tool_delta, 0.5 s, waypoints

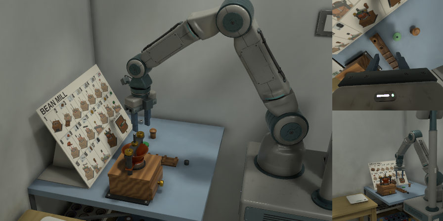R -84 645 1147, 0 100 0, 67 0 74, 49. Camera 767, 0 46 89, 100 -1 0

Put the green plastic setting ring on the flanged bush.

R532542582500500463500
